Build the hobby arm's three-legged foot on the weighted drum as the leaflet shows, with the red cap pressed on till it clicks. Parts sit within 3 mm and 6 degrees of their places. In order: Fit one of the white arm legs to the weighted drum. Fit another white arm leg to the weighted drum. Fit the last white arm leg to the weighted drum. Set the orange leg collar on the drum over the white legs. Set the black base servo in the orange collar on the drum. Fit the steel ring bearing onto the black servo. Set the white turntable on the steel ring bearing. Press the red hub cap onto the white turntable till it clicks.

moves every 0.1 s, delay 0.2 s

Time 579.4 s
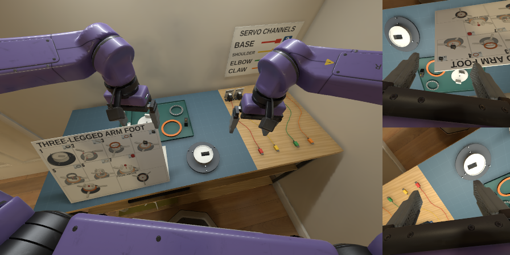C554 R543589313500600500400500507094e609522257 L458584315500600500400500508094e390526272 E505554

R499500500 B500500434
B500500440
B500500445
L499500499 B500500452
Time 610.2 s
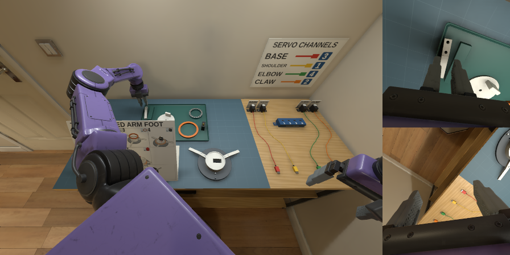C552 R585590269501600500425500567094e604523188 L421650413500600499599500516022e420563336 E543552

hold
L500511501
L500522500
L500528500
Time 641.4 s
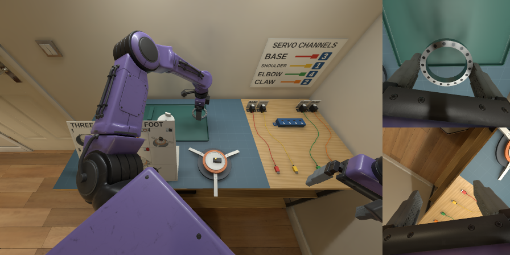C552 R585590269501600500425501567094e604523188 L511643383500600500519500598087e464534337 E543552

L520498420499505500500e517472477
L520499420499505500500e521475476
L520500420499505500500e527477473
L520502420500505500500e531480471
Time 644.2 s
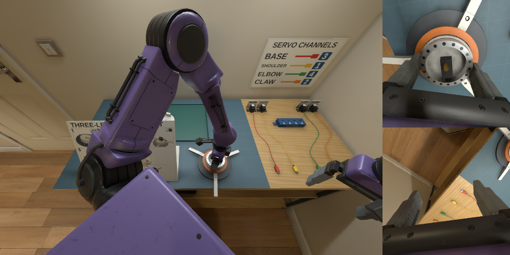C552 R585590269501600500425500567094e604523188 L527654322500600499531501595087e492523318 E543552

hold
hold
hold
L500500500500500501510
hold
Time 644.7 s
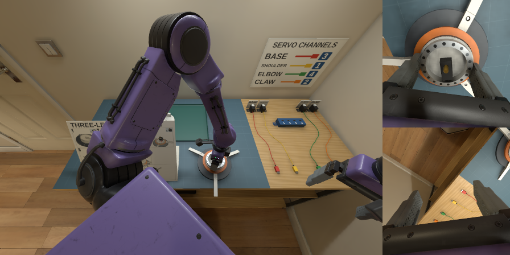C552 R585590269501600500425500567094e604523188 L527655322500600500531500595087e492524318 E543552

hold
hold
hold
hold
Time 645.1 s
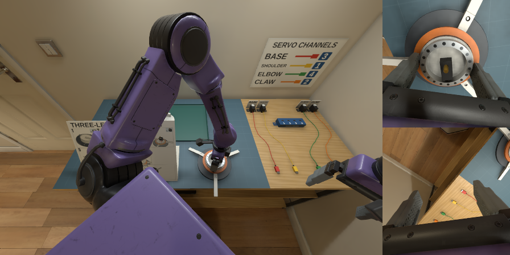C552 R585590269501600500425500567094e604523188 L527655322499600499531501595094e493524318 E543552

L500486500
L499472502
L495461511
L488460524
L481467543
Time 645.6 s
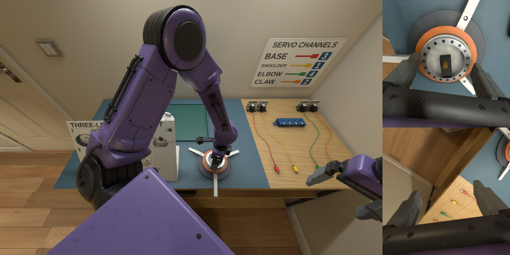C552 R585590269500600500425500567094e604523188 L527648323499600500530501595094e487520317 E543552

L474477559500500500500
L469487569
L465494573
L461498573
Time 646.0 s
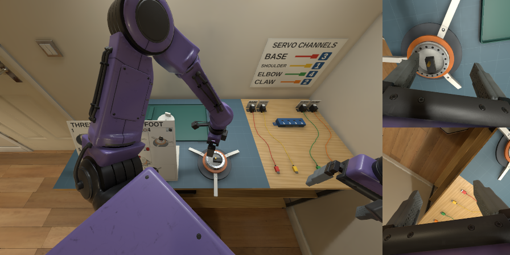C552 R585590269501600500425500567094e604523188 L520640338500600500531500595094e472518323 E543552

L457500571
L451500567e454520520
L446500563501501500500e453520516
L440500558
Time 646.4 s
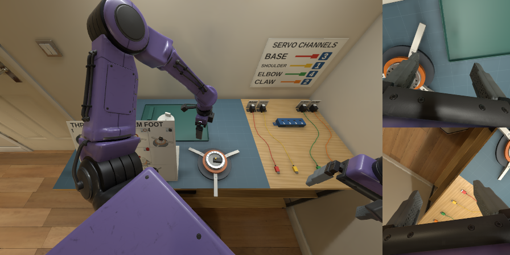C552 R585590269501600500425500567094e604523188 L507639361500600499531501595094e458523330 E543552

L435501552
L431501546
L428502540
L426506537
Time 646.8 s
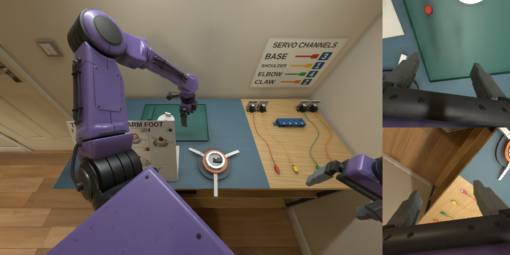C552 R585590269501600500425500567094e604523188 L487639378500600500532500595094e443529332 E543552

L428512534500500500500e459524499
L437525530
L449535523
L467531515
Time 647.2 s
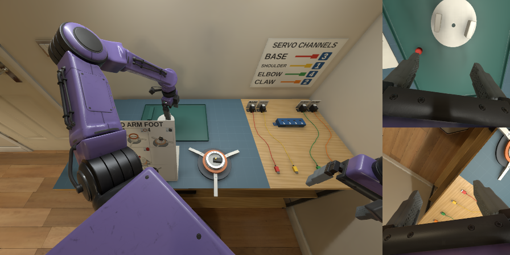C552 R585590269501600500425500567094e604523188 L465642389501600500532500595094e429536332 E543552

hold
hold
L499501500
hold
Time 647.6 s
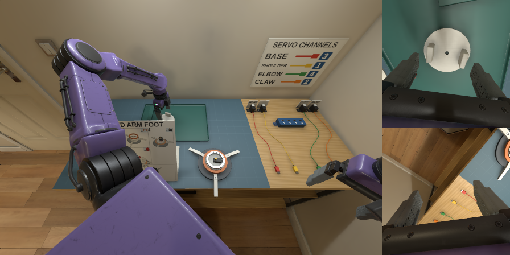C552 R585590269501600500425501567094e604523188 L456650392500600499532500595094e427542334 E543552

hold
L501510501
L501519501
L501524501
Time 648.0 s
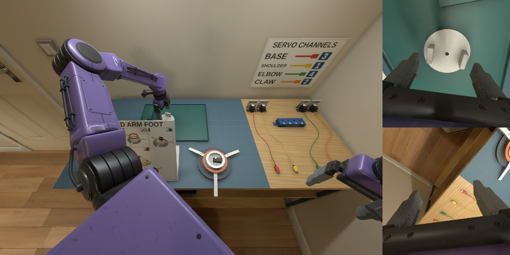C552 R585590269501600500425500567094e604523188 L456650392500600500532500595094e427542334 E543552

L501524500
L501522500
L500520500
L500514500
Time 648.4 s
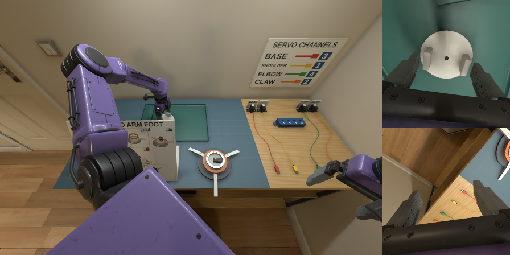C552 R585590269501600500425500567094e604523188 L457658392500600500532500595094e428547337 E543552

L500508500501500500460
L500503500501500500460
L500501500500500500460
L500501500500500500490
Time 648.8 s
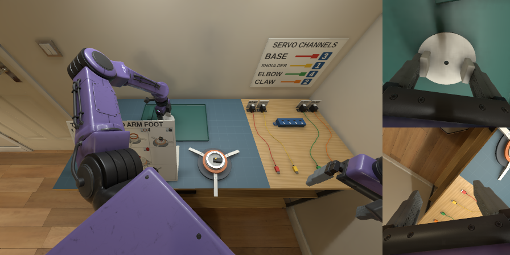C552 R585590269501600500425500567094e604523188 L457661393500600500532500595083e429549338 E543552

L500501500500500500490
L500501500500500500490
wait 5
L500487500500501500500
L502472499500503500500e491485491
L510451496501508500500
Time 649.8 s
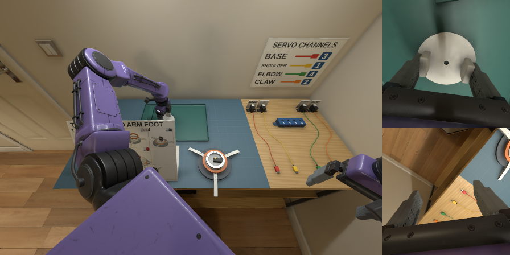C552 R585590269501600500425500567094e604523188 L457661393500600500532500595083e429549338 E543552

L521440489500513500500
L538440481500519500500
L554450473499523501500
L567467467499527501500e520477496
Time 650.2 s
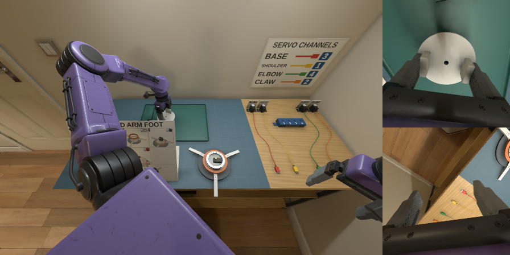C552 R585590269501600500425501567094e604523188 L460647391500600501540499592083e427539333 E543552

L574481463499530501500e527485502
L576492458500532500500e530491506
L575496453500533499500
L571499446500534499500
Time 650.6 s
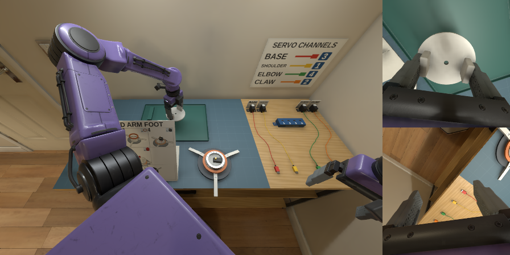C552 R585590269501600500425501567094e604523188 L481637381499600500565500576083e435533332 E543552

L566499439499534499500
L559500432499534500500
L553500427499533500500e533491498
L546501423499531500500
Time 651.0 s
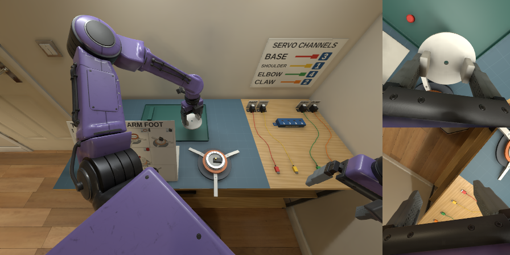C552 R585590269501600500425501567094e604523188 L503636365499600501588500548083e446529333 E543552

L541502420499529499500
L536505420499526499500
L533509424499523499500
L526517439499517500500
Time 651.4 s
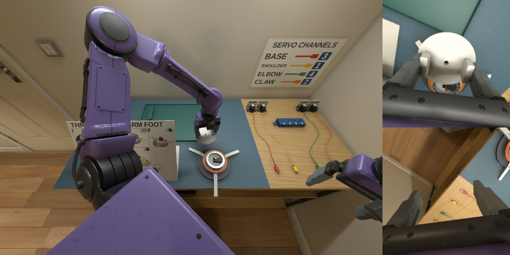C552 R585590269501600500425501567094e604523188 L518637342499600501599501517083e458526332 E543552

L518523456499512500500e538506498
L510520475
L504513488
hold
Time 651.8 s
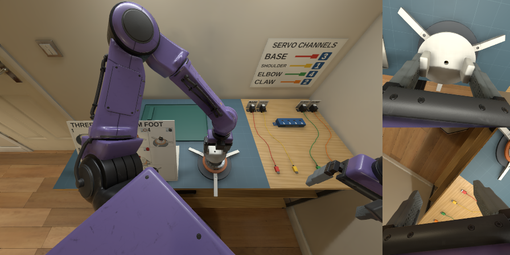C552 R585590269501600500425500567094e604523188 L526642324499600501600501498083e470526331 E543552

hold
hold
hold
hold
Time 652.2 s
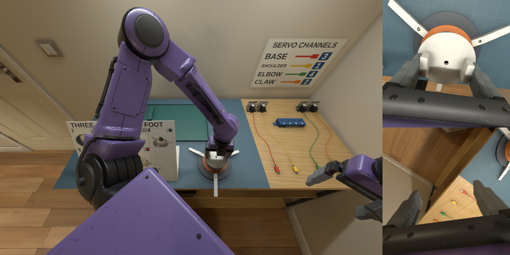C552 R585590269501600500425501567094e604523188 L527644322499600500600501496083e472527331 E543552

L500502500
L500504500
L500506500
L500506500
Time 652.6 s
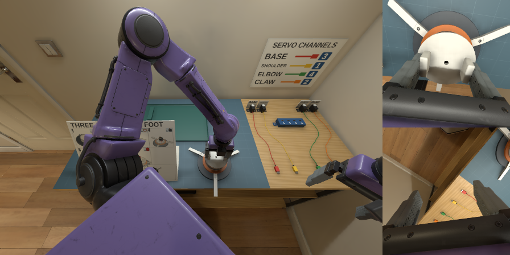C552 R585590269501600500425500567094e604523188 L527644322499600500600501497083e472527331 E543552

L500507500
L500507500
L500507500
L500507500
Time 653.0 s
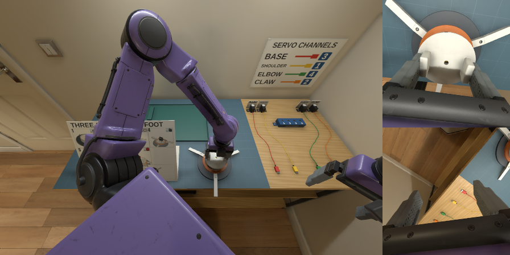C552 R585590269501600500425500567094e604523188 L527646322499600500600501497083e473528331 E543552

L500507500500500499500
hold
L500503500
hold
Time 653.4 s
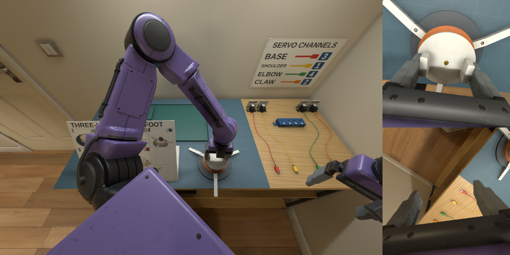C552 R585590269501600500425500567094e604523188 L527649322500600500600500497083e475529331 E543552

hold
hold
L500500500500500500511
hold
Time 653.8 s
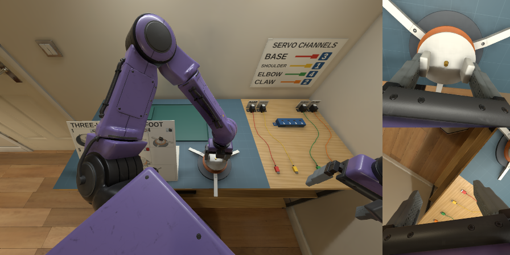C552 R585590269501600500425500567094e604523188 L527649322500600500600500496083e475529331 E543552

hold
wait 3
L500485499
L499471502
L493461515500498500500
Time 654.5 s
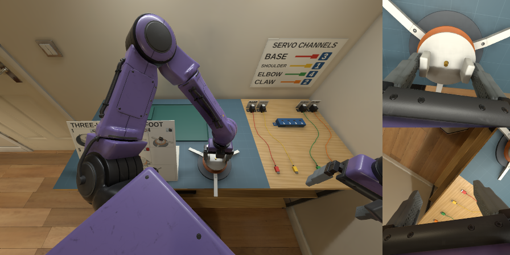C552 R585590269501600500425500567094e604523188 L527649322500600500600500497094e475529331 E543552

L485460532500495500500
L476469552500492500500e446499506
L469479567500489500500e446508509
L465489577500487501500e451515511
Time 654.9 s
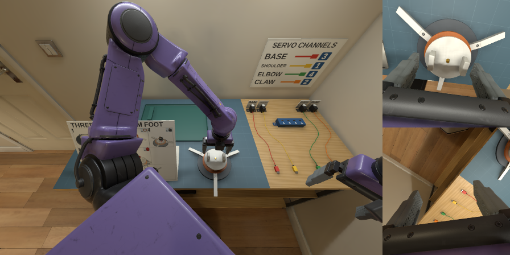C552 R585590269500600500425500567094e604523188 L524637330501600500600499501094e462525331 E543552

L463495581500485501460
L461499581500484501460
L458500579500483501461
L451500575501483501500
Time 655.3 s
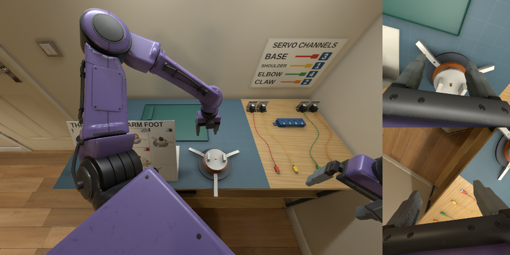C552 R585590269501600500425500567094e604523188 L512634354500600500599500516054e447530334 E543552

L442500566501483500500e464517501
L431500542501483500500e452512492
L423503515501483501500e443507482
L425516488501485501500e449499476
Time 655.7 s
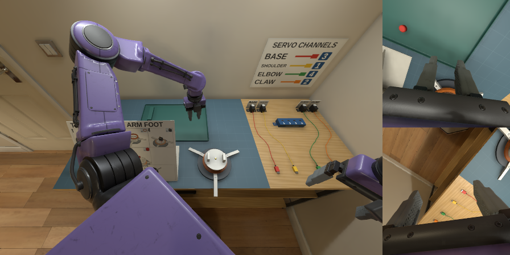C552 R585590269500600500425500567094e604523188 L495634374501600500594499533034e436535334 E543552

L433531473500486501500e472488478
L450549473500488501500e503486492
L467558481500490501500e523493507
L482547490500493501500e523501513
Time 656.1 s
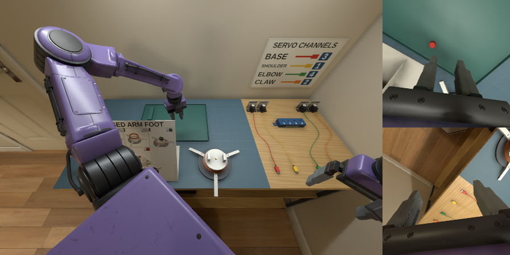C552 R585590269501600500425500567094e605523188 L475641370501600500588499548034e425533328 E543552

Le514503509
hold
L498502499
hold
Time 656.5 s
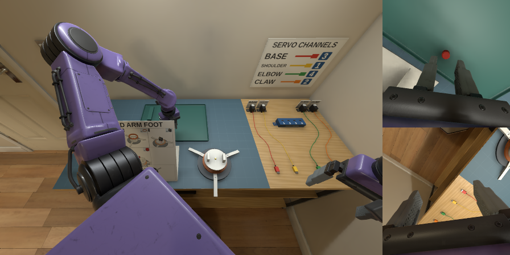C552 R585590269501600500425501567094e604523187 L470653367500600500585500553034e430533330 E543552

hold
L501514501
L500526501
L500533500
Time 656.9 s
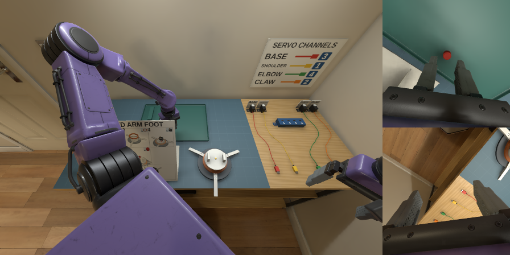C552 R585590269501600500425500567094e604523188 L470653367500600500585500553034e430534331 E543552

L500531500
L500521499
L500511500500500500466
hold
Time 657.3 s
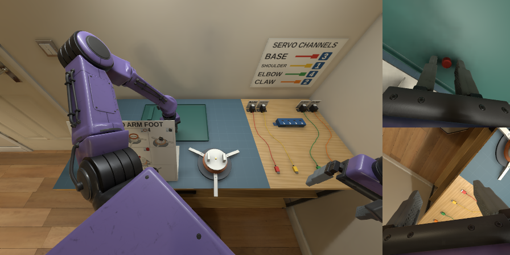C552 R585590269501600500425501567094e604523188 L470663367500600500585500553034e433539335 E543552

hold
hold
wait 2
L500487500
L501471500500498500500
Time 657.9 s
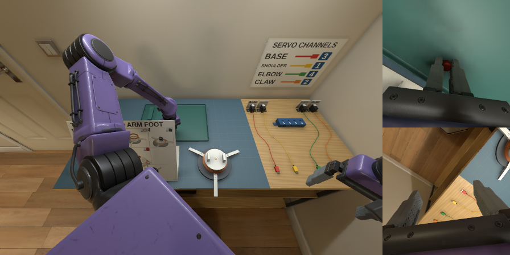C552 R585590269501600500425500567094e604523188 L470664367500600500585500553017e434540336 E543552

L505451503500496500500
L511439506500492500500e492467477
L526437515500489500500e502472483
L541443523500487500500
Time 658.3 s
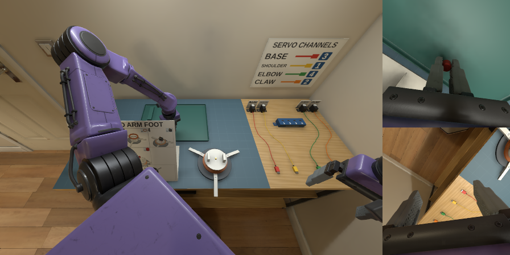C552 R585590269501600500425501567094e604523188 L471652368500600500583500556016e432533331 E543552

L558461527499485501500
L570479521499483500500
L574492498499482500500
L571498472500481499500
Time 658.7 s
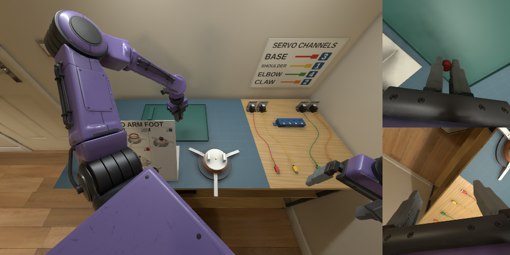C552 R585590269501600500425501567094e604523188 L486638376499600500573501569016e441528331 E543552

L561499447501481499500
L551499432501480499500
L543500424500481500500
L538501422499481500500
